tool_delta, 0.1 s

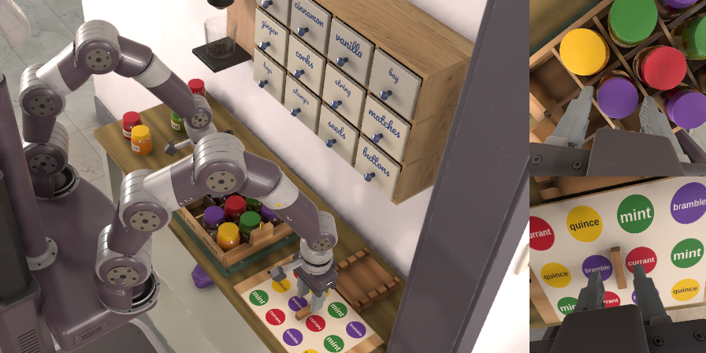R 154 1299 960, 0 100 1, 59 1 -81, 36. L -58 1271 1281, 24 97 -4, -16 0 -99, 57. Base. Camera 1357, 3 70 72, 100 -4 0

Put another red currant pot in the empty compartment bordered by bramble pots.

R500500500 L476490468500498501500 B500500500
